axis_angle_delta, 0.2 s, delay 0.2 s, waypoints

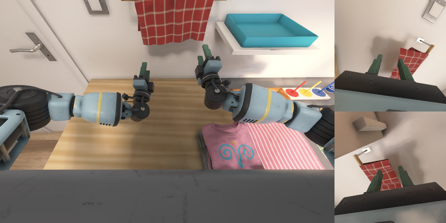R 653 -148 266, 97 9 22, 21 12 -97, 44. L 643 96 198, 96 -7 26, -26 10 96, 44. Base. Head 0 55. Camera 171 0 533, 57 0 -82, 0 -100 0

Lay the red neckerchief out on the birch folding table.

right position: 2.5 0.0 0.5; rotation: 0.04 -0.99 -0.12 11.3
left position: 3.5 -0.5 2.5; rotation: 0.00 -1.00 0.07 13.2
base: 0.0 0.0 0.0
